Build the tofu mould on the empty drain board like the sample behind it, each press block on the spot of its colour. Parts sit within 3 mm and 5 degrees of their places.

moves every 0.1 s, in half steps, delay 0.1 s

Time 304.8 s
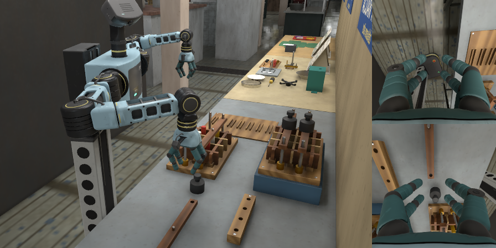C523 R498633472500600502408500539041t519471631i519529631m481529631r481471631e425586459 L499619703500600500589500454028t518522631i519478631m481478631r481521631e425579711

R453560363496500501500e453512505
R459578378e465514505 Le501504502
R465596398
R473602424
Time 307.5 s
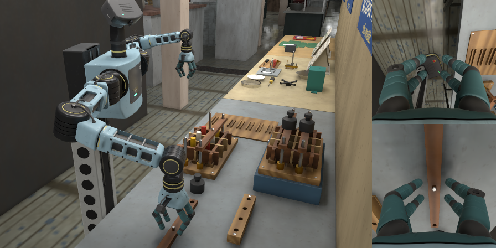C523 R490665444500600500408500539041t519471631i519529631m481529631r481471631e418589459 L499619703500600500589500454028t518522631i519478631m481478631r481521631e425579711

hold
R498508501
hold
hold
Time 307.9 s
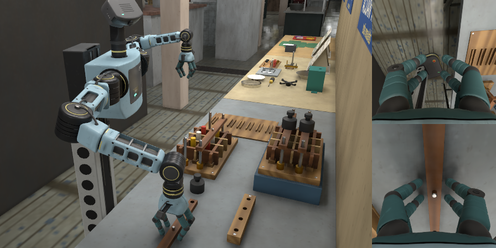C523 R489670443500600500408500539041t519471631i519529631m481529631r481471631e419589459 L499619703500600501589500454028t518522631i519478631m481478631r481521631e425579711

hold
Rt500511500i500488500m500489500r500512500
hold
Rt500510500i500489500m500489500r500511500
Rt500505498i500491497m500492498r500508497
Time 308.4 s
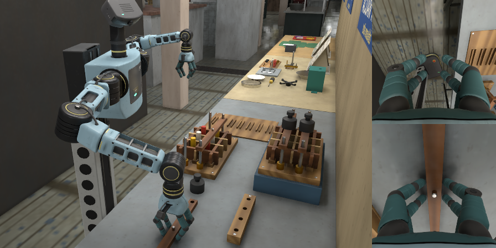C523 R490670444500600500408500539027t519479631i519522631m481523631r481478631e420589459 L499619703500600501589500454028t518522631i519478631m481478631r481521631e425579711

Rt500513494i500478490m500480492r500520491
Rt500522489i500466481m500468483r500532482
R498492501t500522490i500466481m500467482r500533482
R498478501t500522490i500465480m500467482
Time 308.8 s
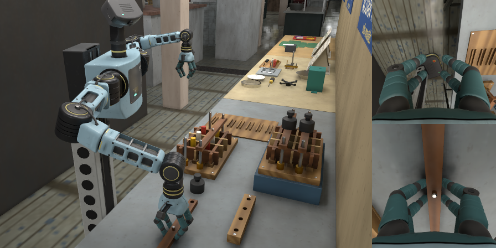C523 R490671444500600500408500539022t519481630i519519631m481520630r481482630e420589459 L499619703500600501589500454028t518522631i519478631m481478631r481521631e425579711

R498452501
R501420504
R503390515
R503370529
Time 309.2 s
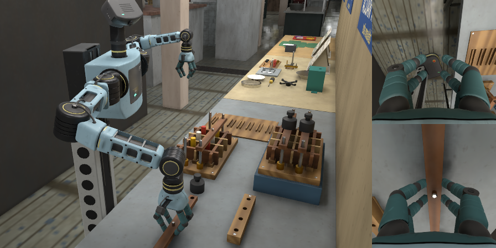C523 R490665444500600500408500539021t519482630i519519631m481519630r481482630e418588459 L499618703500600501589500454028t518522631i519478631m481478631r481521631e425579711

R505362547
R509366567
R514376585
R517392604
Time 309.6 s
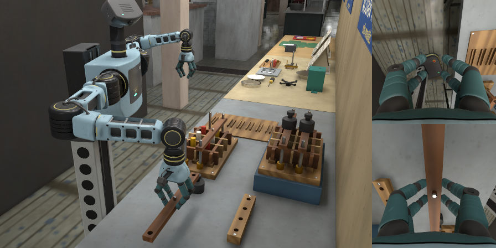C523 R491644450501600500408501539021t519482630i519519631m481519630r481482630e415587460 L499618703500600501589500454028t518522631i519478631m481478631r481521631e425579711

R520408619
R522424632
R523438641
R523452646502500503500
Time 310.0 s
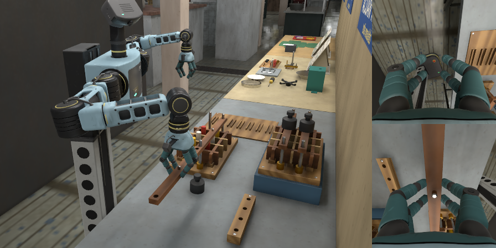C523 R494629467501600500408501539021t519482630i519519631m481519630r481482630e419586459 L499619703500600501589500454028t518522631i519478631m481478631r481521631e425579711

R526464649
R525474652e591478506
R523482653e597472512
R523490653e604468519
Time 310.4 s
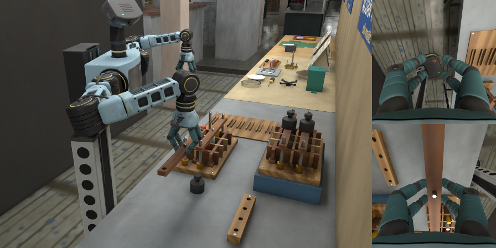C523 R498622490499600500408500540021t519482630i519519631m481519630r481482630e431584459 L499619703500600501589500454028t518522631i519478631m481478631r481521631e425579711

R523494653e614470529
R525498655e618468539
R523498656
R523500656503500501500
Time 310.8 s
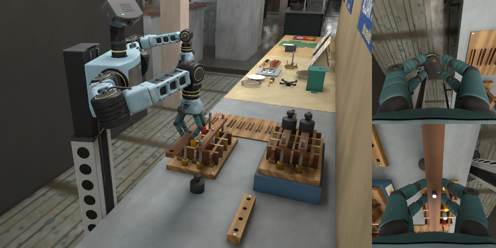C523 R503621514499600499408500539021t519482630i519519631m481519630r481482630e448579463 L499619703500600501589500454028t518522631i519478631m481478631r481521631e425579711

R523500656
R523500656
R523500656
R523500656503500501500
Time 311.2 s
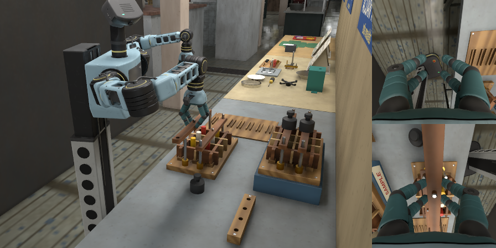C523 R507621538499600500408499540021t519482630i519519631m481519630r481482630e468575473 L499619703500600501589500454028t518522631i519478631m481478631r481521631e425579711

R521506650e592482614
R520516641503500501500e578490612
R518530616503500501500e559500595
R511546584e541514569
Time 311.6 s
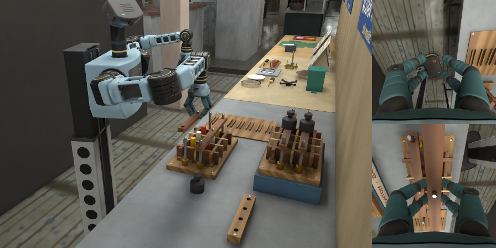C523 R511621559498600500408498539021t519482630i519519631m481519630r481482630e483572491 L499619704500600501589500454028t518522631i519478631m481478631r481521631e424579711

R506552552t500521491m500466481e525520541
R501548526e513518520
R499534510
hold
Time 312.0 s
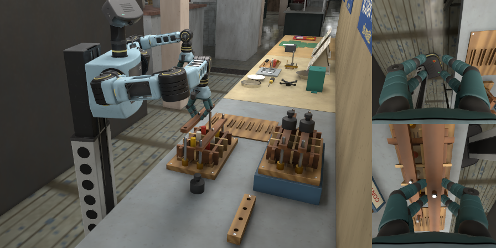C523 R513629572498600500408498539021t519482630i519519631m481519630r481482630e488574500 L499619704500600500589500454028t518522631i519478631m481478631r481521631e424579711

R497508499
hold
hold
hold
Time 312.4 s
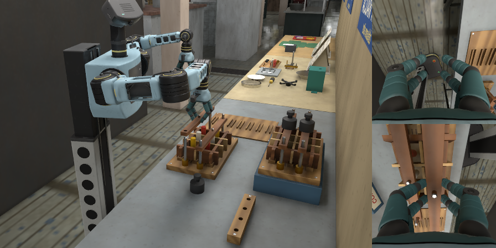C523 R513631573498600501408498539021t519482630i519519631m481519630r481482630e489575500 L499619704500600500589500454028t518522631i519478631m481478631r481521631e424579711

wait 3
R498498497
hold
hold
R495498496
R495500496
R495504496502498499500
R498508497
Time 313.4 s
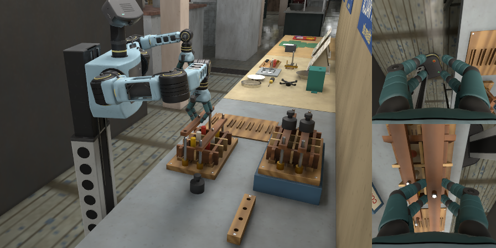C523 R513631572498600501408498539021t519482630i519519631m481519630r481482630e489575500 L499619704500600500589500454028t518522631i519478631m481478631r481521631e424579711

R498512497
R498514497
R496514498
R497514499
